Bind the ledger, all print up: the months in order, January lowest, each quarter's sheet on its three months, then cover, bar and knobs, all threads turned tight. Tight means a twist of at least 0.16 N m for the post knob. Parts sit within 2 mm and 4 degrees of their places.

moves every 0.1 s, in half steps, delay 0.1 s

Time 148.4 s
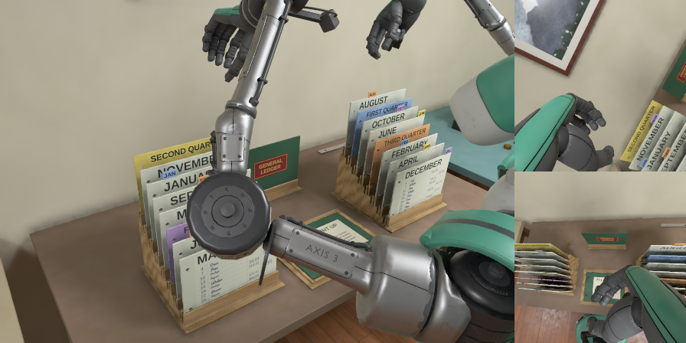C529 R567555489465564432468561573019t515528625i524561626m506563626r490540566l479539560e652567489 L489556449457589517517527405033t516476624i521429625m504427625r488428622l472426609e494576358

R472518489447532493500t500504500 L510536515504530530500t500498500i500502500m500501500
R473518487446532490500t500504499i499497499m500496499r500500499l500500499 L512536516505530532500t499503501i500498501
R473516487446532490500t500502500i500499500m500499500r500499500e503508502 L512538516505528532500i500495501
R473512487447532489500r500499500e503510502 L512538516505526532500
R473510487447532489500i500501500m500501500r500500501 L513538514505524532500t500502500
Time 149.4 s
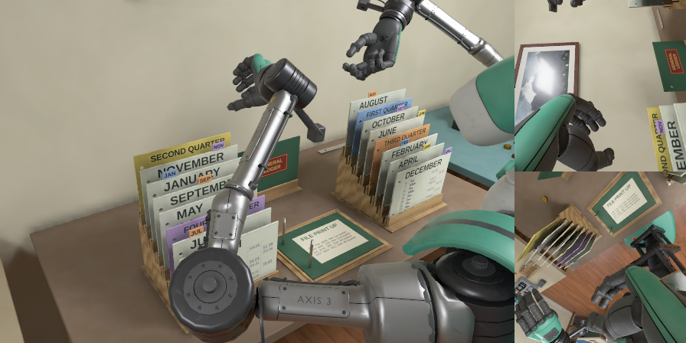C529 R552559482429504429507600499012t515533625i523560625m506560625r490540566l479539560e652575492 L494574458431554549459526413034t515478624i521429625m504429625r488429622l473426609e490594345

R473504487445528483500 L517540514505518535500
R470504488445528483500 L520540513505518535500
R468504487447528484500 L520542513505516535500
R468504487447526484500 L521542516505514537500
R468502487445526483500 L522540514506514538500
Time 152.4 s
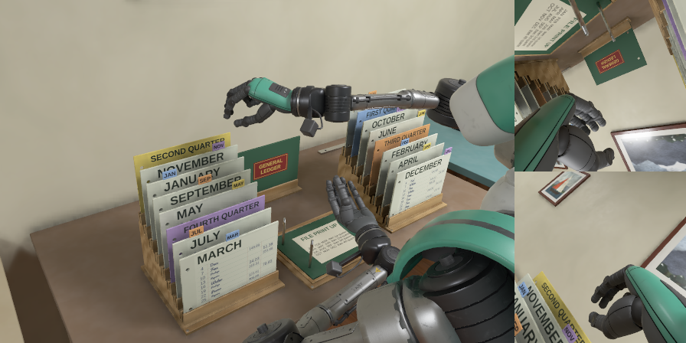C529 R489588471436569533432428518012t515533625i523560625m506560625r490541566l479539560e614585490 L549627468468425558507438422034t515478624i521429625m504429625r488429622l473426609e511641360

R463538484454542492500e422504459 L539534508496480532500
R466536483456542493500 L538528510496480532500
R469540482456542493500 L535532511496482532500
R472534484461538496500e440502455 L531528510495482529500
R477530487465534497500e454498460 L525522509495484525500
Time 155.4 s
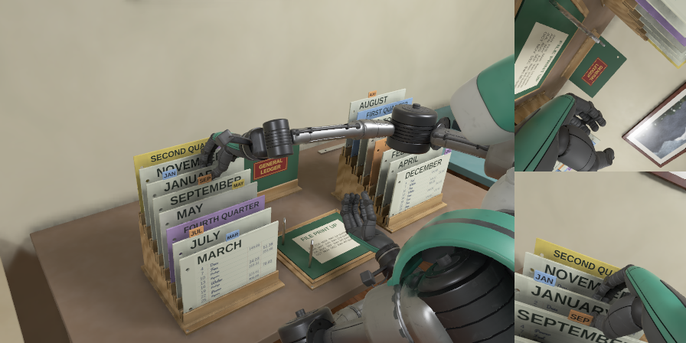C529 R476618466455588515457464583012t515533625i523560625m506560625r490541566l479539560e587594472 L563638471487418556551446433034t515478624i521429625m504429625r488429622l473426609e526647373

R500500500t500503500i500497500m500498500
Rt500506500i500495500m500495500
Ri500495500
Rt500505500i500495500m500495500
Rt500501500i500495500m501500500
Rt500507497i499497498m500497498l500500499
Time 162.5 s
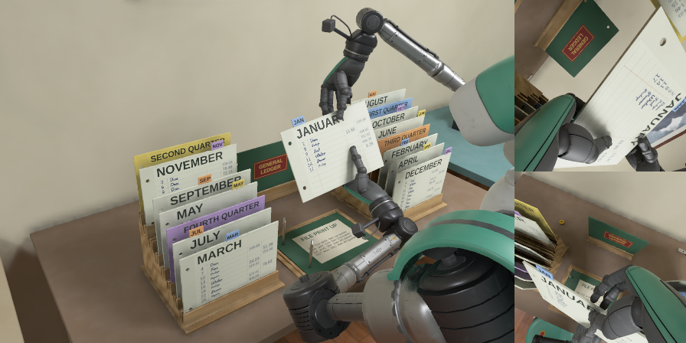C529 R549595494501582442452551571009t517534624i525559624m504557624r490543556l478542551e633586494 L561615487485412545546454424000t519461624i525447626m505449625r487451622l473451609e528640386

R500458528m501502500r500499506l500499503e484466496 L502516492496500500500
R505442544503500499500t499499500i499500500l501498505e489452491 L508542482492500498500
R530454544514498503500m501501500r500501503 L510552483482498495500
R564484533528498507500r500500502l501499503 L511542492474498490500t497470485i496520490r501504498
R588510524535500511500r500500502 L511534501466496488500
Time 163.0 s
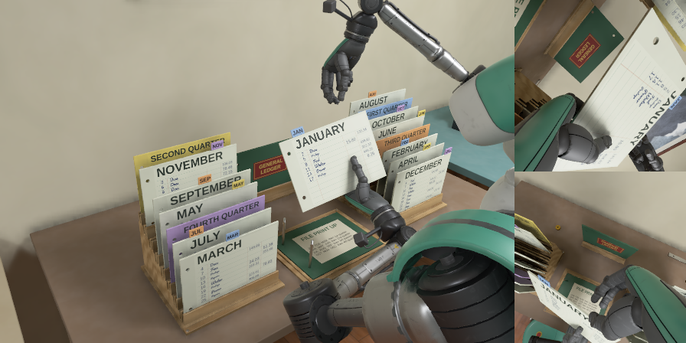C529 R551585502501584445452549573012t516533624i524560625m506560625r490541564l479539558e632579493 L562623485483415550546448428000t518461624i523447626m505449625r487452621l473451609e529642383

R597520520540500511500l500500501 L511532504463496488500
R595526519540498511500 L511532504465496489500
R590528519538498510500 L509532505466498488500
R593534522538498510500 L507530504464498487500
R596540529538498510500 L509530505464496487500t496471485m500506496
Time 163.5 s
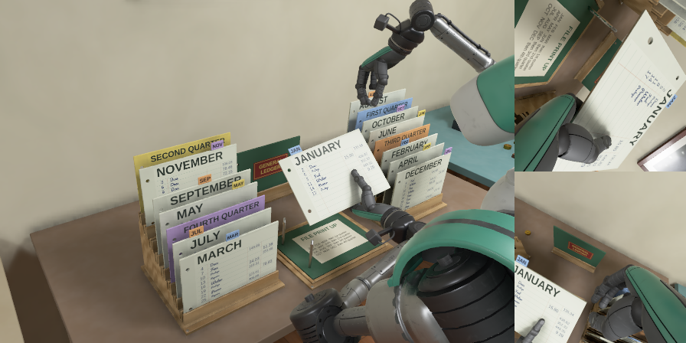C529 R574591509493597476448517584012t515533624i524560625m506560625r490541566l479539559e662586491 L564632487473437573541424449000t518460624i522446626m505450625r488453621l473451609e532646381

R597548536536498509500 L509530505466496488500
R594552541534498510500 L508532507466496488500e512494516
R590556548532498509500 L508530507464496487500e504482525
R585560552532500509500 L508530507463498488500e501476531
R581560552529500509500 L507530508464498487500e503474531
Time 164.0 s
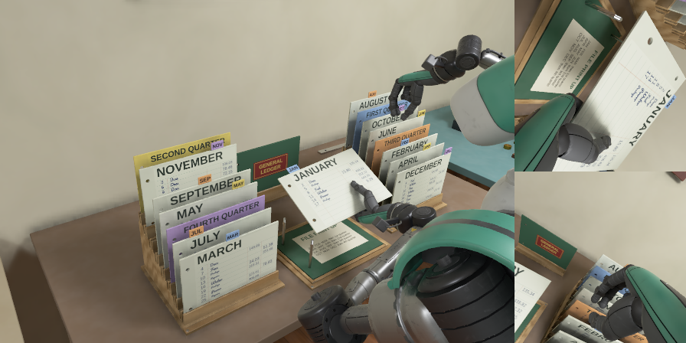C529 R598604520485599508446485583012t515533624i524560625m506560625r490541566l479539559e694589470 L566642489465466587532408477000t518460624i522446626m505449625r488453621l473451609e535645384

R577558550527498508500e553502413 L505530507466496488500e505472532
R565548543522498506500e535504433 L507530508466496488500e506470533
R550536533518500505500e521504454 L507530508466496488500t495471486i498521490e506470533
R528522520 L505524507469498490500e506470531
R511508509503500502500 L502518505475498491500e501470526
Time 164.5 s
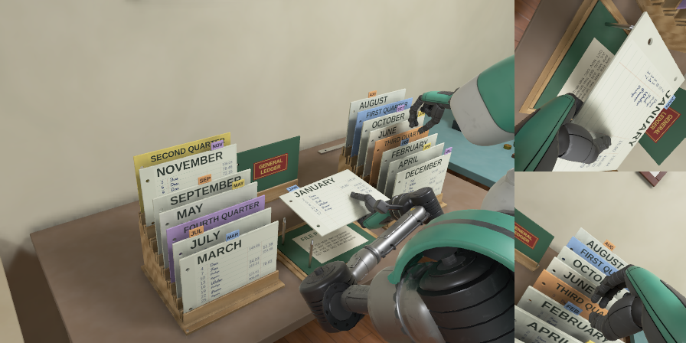C529 R614616532480594528447466577012t515533624i524560625m506560625r490541566l479539559e707589450 L567651491461495592523403505000t518460624i521446626m505449624r488453621l473451609e536638392

R502500501502500501500 L501510503485498494500e499478518
hold
L502500501
Lt495472485i500523489m500506497r501501500
R500500500
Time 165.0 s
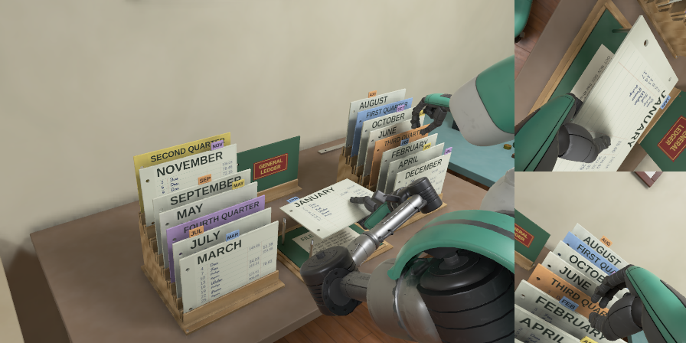C529 R617618534478593531448462576012t515533624i524560625m506560625r490541566l479539559e707589449 L568655492460511591517404520000t517460624i520446626m505449624r488454620l473451609e537634396

R496512503 L491504495501500507500
R492530507 L484514488500498512500
R491540509 L480522487501496514500
R492542507 L484524488502496513500
R494538506 L488518493501498510500
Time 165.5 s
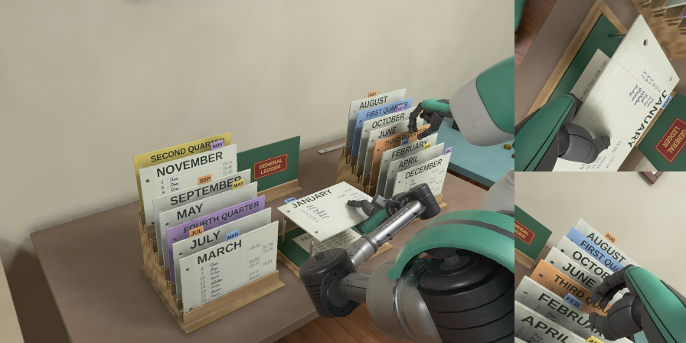C529 R616623535478593531448462576012t515533624i524560625m506560625r490541566l479539559e707589451 L565657491458508590523405519000t516460624i519446626m505449625r489454621l473451609e535635395

R496536503
R498532499
R499530497
R501520498 L501500498t494472486i500523489r500501499
hold
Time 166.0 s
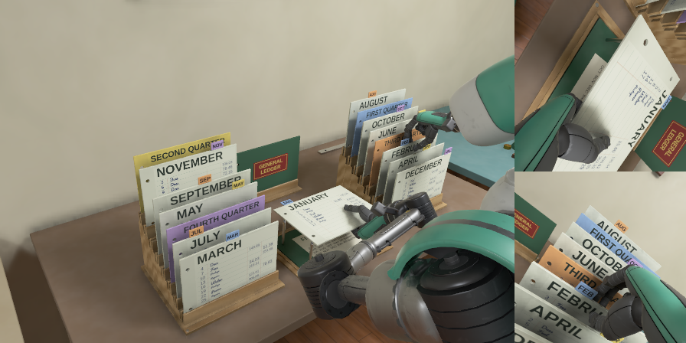C529 R615632536478593531448462576012t515533624i524560625m506560625r490541566l479539559e706589452 L564660490457506590527406519000t516460624i519446626m505449625r489454621l473451609e535635394

R500500500
hold
hold
Rt500501500i500499500m500499500 L498500499501500498500
Rt500504500i500496500m500496500 L498502499500500496500
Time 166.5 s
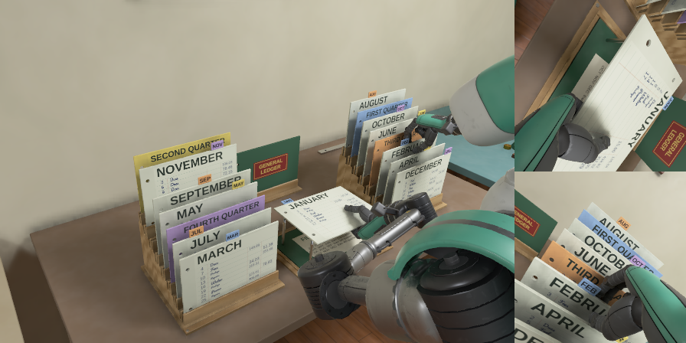C529 R615634536478593531448462576012t515533624i524560625m506560625r490541566l479539559e706589452 L564660490457506590527406519000t516460624i520446626m505449625r488453621l473451609e535635394

Ri500496500 L498504499500500496500
Rt500503500i500495500m500496500 L500504500500500496500r500501500
Rt500503500i500495500m500496500 L498506499502500497500
Rt499503500i500495500m500496500 L498508499502500497500
Rt500499500i499500500m500495500 L499512497
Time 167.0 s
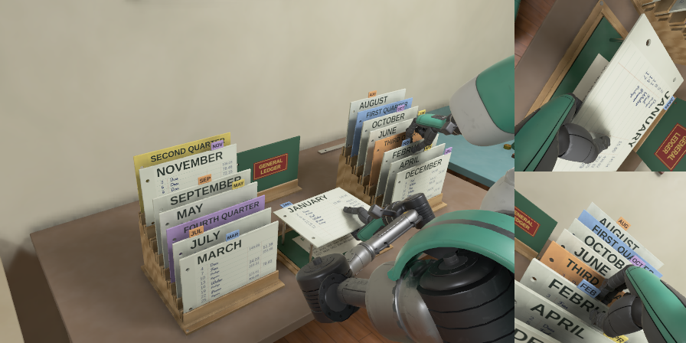C529 R615634536478593531448462576003t515537624i524554626m506555625r490541566l479539559e706589452 L563661490457507590523404518000t516460624i520446626m505449625r488453622l473451609e534636393

Rt501510497i498495498m500496498r500500499l500500499 L501516498
Rt503523490i497489495m499491494r500500497l501500497 L500520500
Rt504532485i497485493m498488492 L500520500
Rt504529486m498487492r500500497l501501497 L500520500
Rt504529486i496484493m500486492r500500497l501500497 L501518498
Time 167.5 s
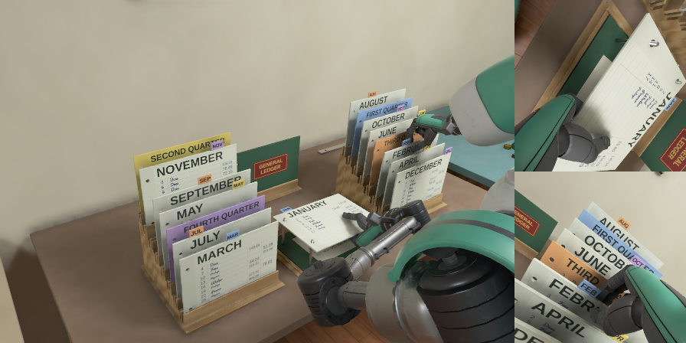C529 R615634536478593531448462576000t515539623i524553625m503553625r490541563l479539557e706589452 L563666489457507590522404518000t516460624i520446626m505449625r488452622l473451609e535637392

Rl500500498 L501510498
Rr500500497l500500498 Lt494472485m500506497r501504498
hold
Rt503528486r500501497l500501498 L500500500
hold
L500496500501500498500
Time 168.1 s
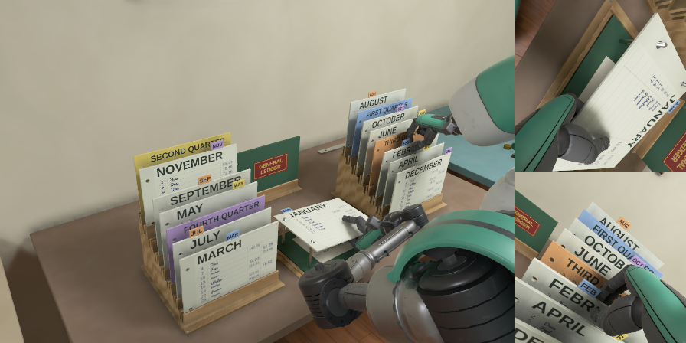C529 R615634536478593531448462576000t515540623i522553626m505553625r490541558l479540553e706589452 L563668489457507590523404518000t515461624i520447626m505449625r488451622l473451609e535638392

Rr499501498l500501499 L500480500508500491500
L502468501513502482500
L502476501
L500492500505500496500
L500500500
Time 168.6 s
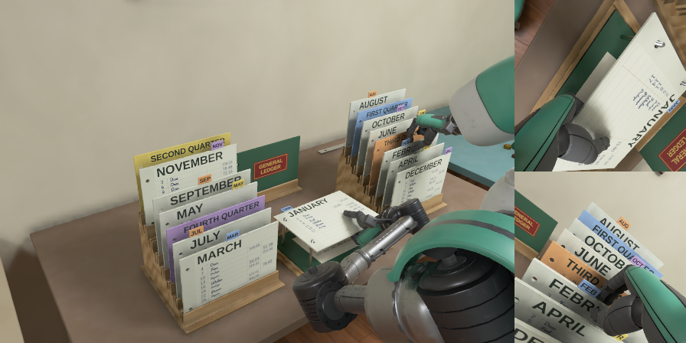C529 R615634536478593531448462576000t515540623i522553626m505553625r490542556l478541551e706589452 L564664490459506591514402512000t515460624i520447626m505449625r488451622l473451609e533638390

L500504500
L501510498
Rt502527486r500501499l500501499 L501516498
L501518498
L500518500
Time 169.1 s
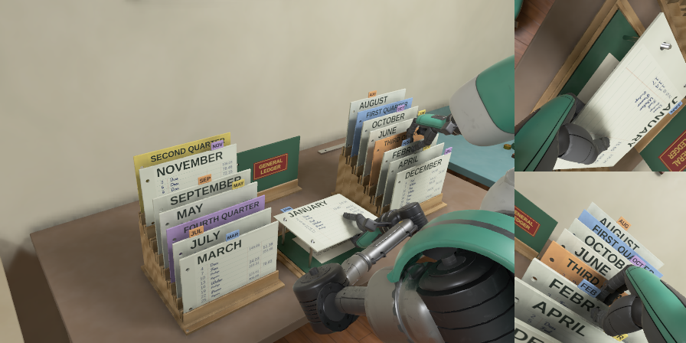C529 R615634536478593531448462576000t515540623i522553626m505553625r490542556l478542551e706589452 L564666489458505591515402512000t515461624i520448625m505449625r488451622l473451609e533639390

hold
Li499519490m500505498
hold
hold
L500482500508500491500
Rt501527487 L502468501513502482500t496471486i498518492
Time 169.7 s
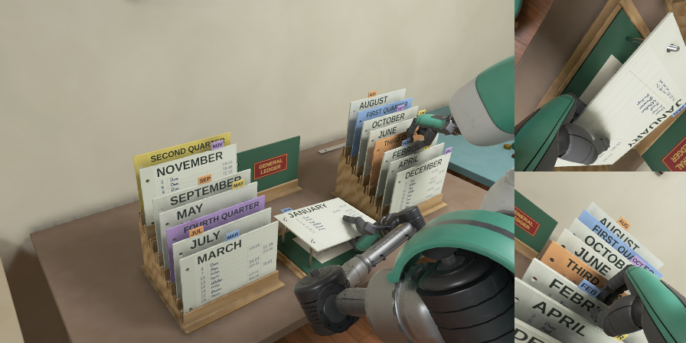C529 R615634536478593531448462576000t515540623i522553626m505553625r490543555l478542550e706589452 L563668490459505591514402512000t514461624i521448625m505448625r488450622l473450609e533639390

L500474500511502485500
L500492500
L500502500
L500506500
L501510498
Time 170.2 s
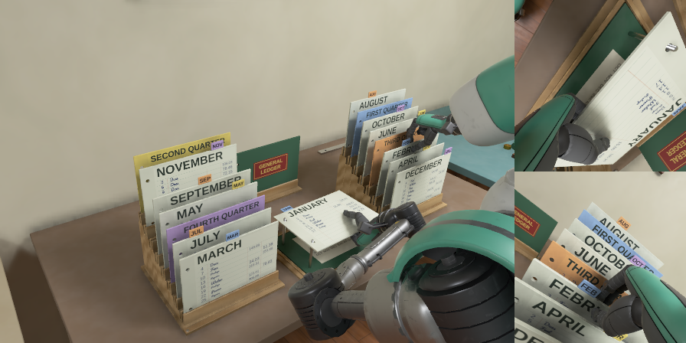C529 R615634536478593531448462576000t515540623i522553626m505553625r490543555l478542550e706589452 L564664490460503592506400506000t514461624i521448626m505448625r488450622l473450609e531640388

L501514498
L500518500
L500518500t497470485i498517491l501502499
L500512500
Li498515492r501507497
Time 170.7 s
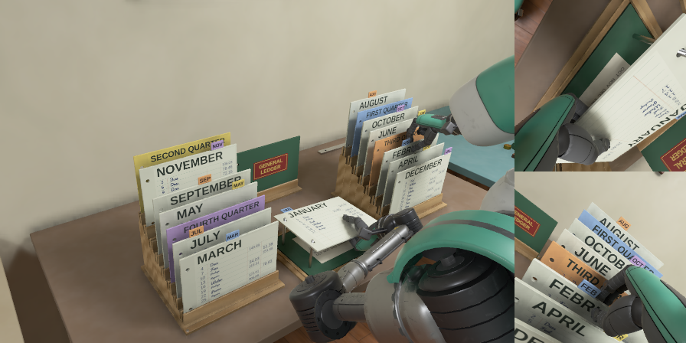C529 R615634536478593531448462576000t515540623i522553626m505553625r490543555l478542550e706589452 L564668489460502592507400506000t514463624i522450625m505449625r488449623l472449609e532641387

hold
Lt498469485l500500501
L501500498502498497500t498476490i498511495m500503499r500504498l500499500
L499502497509500489500t499492497i499504498m500501499r500502499l500500499
L497506496514500478500t500501500i500499500m500499500r500499500l500500499
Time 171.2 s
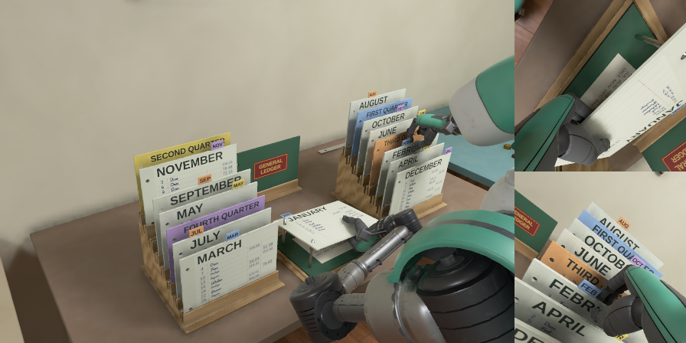C529 R615634536478593531448462576000t515540623i522553626m505553625r490543555l478542550e706589452 L564669490460503591505400505000t514463624i522449625m505449625r487450623l473450609e532641387

Rt500526487i497483492m500485491 L497508498519500474500t500501500i500498500m500499500l500499500
R500494500 L498504499519500474500t500502500i500499500m500498500r501497500l500498500
R500478500i496485492 L503500502511500488500t499502500i500499500m500497500r500497500l500497500
R499456502499500497500t499528487i492488494m498488493 L507496508503498504500t500505500i500494500m500493500r500493500l499493500
R496430503491500492500e490494517 L513492514497498514500t500509500i500489499m500488500r500488500l500488501
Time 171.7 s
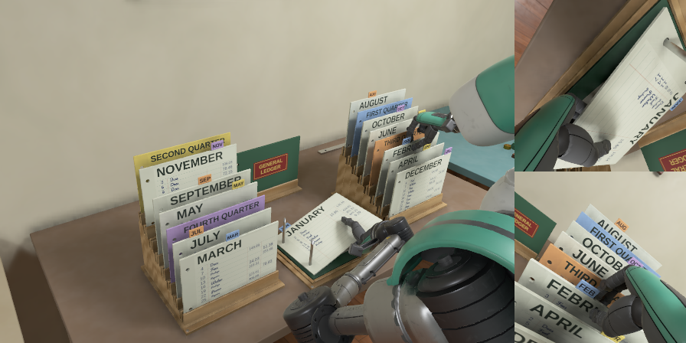C529 R615632536478593531448463577000t516538624i528551625m507552624r490543555l478542550e706589452 L563670489460498592487401493004t514465624i522445626m505446625r488447622l473449608e529644381

R488412500480500487500e480500539 L515492515495496518500t501513500i500482499m500485500r500484500l499482501
R467408486478498486500i497485493m503485491 L516492516494496519500t500509500i499483498r500490499l499488501
R444416469482498487500 L520492518495498518500t500504500i498488499r500492499l500490500
R427432454487500490500 L530492524499502511500i498497500m499498500
R420442446492500493500t501529486i494489495m499487492 L542494531503506504500i499504501
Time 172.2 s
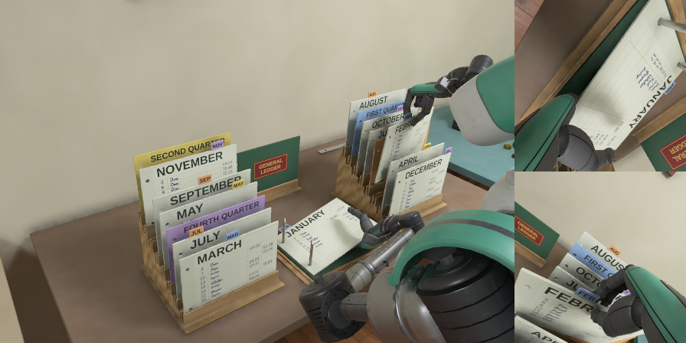C529 R609612533487598518445478580000t514538624i527550624m506553625r490543555l478542550e700589462 L567668493458496591502400496036t515478624i522423624m505429625r488431621l472430609e536642388

R417448444496500495500 L554496523503510499500i500506501
R417450444497500498500 L560498504502510497500
R417450444495500497500 L561500470497508496500i500503501
R416448441495500497500t503529486m496487493 L560502438495506497500i500503500e518536471
R415448443496500495500 L559504419e527554451
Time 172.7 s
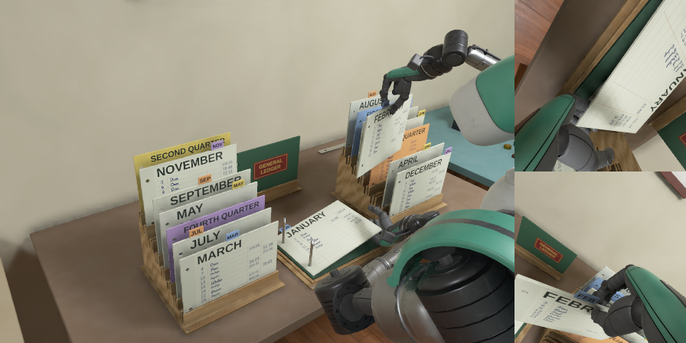C529 R589599519491599512444485582000t513538624i525549624m509553624r490543555l478542550e683589480 L581667495464495593502400495035t515478625i521427626m504428625r488428621l473427609e543642392

R416450441496500495500e393482552 L553500417500500500500i500503500e539562439
R416450441495500497500 L524480445511498509500e526544450
R418456445491500495500t504529486m497486492 L491462475522498514500i500501500e501520470
R421474453484500488500 L470450492528498520500i500499500e486510476
R428496462474500481500 L463448496529498521500e482508479
